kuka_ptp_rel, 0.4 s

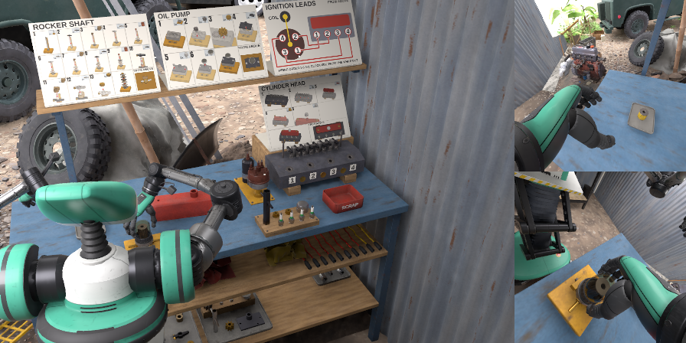R joints 106 33 -100 80 134 -80 -83, 487 -68 105, 0 -2 -100, -56 83 -1, 66, tips 15 6 124, 21 87 126, 4 87 125, -13 85 122, -27 85 109. L joints 92 63 -56 131 58 -109 118, 482 228 263, 40 -26 -88, -55 -83 0, 76, tips 15 -1 124, 21 -92 126, 4 -92 125, -12 -93 122, -27 -93 108. Torso joints 227. Base. Camera -976 -265 1186, 85 -13 -51, -15 -99 0

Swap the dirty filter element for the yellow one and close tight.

R: PTP_REL {A1 11.04, A2 11.75, A3 -11.25, A4 22.37, A5 -15.28, A6 30.71, A7 50.38}
R: GRIP(63.1)
R: SET_little({little_x -0.1, little_y 3.4, little_z 0.1})
L: PTP_REL {A1 0.04, A2 -0.02, A3 0.03, A4 -0.07, A5 0.02, A6 -0.01, A7 -0.06}
L: GRIP(76.2)
